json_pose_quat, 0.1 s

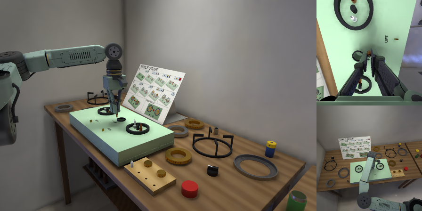R 710 126 138, 0 -1 -100, -98 21 0, 8. Base. Camera 121 -551 445, 76 57 -31, 61 -79 3
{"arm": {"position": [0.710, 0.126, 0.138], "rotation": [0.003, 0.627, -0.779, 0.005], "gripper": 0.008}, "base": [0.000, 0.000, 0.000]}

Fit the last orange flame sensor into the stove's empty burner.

{"arm": {"position": [0.736, 0.176, 0.140], "rotation": [-0.001, 0.627, -0.779, 0.003], "gripper": 0.006}}
